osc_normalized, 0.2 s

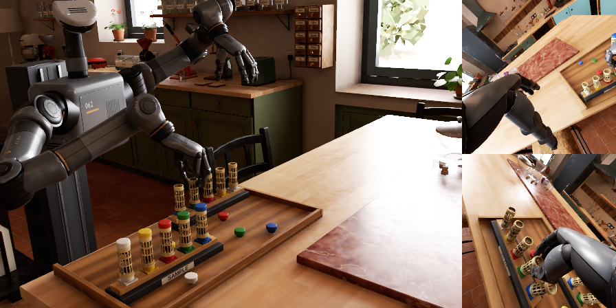R 507 -162 118, 2 2 -100, 97 25 2, 19, tips 17 29 124, 25 65 124, 6 63 125, -14 42 57. L 503 161 334, 0 0 -100, -97 26 0, 96, tips 17 13 122, 29 -106 123, 6 -107 125, -18 -107 121. Camera 1048 -1196 549, -37 88 -30, 93 37 -4

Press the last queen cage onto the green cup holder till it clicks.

[0.000, 0.000, 0.000, -0.001, -0.002, 0.014, 0.92, -0.006, -0.023, 0.006, 0.000, 0.008, 0.002, 0.000, 0.010, 0.005, 0.000, 0.000, 0.000, 0.000, 0.000, 0.000, 0.000, 0.000, 0.000, -1.00, 0.000, 0.000, 0.000, 0.000, 0.000, 0.000, 0.000, 0.000, 0.000, 0.000, 0.000, 0.000]
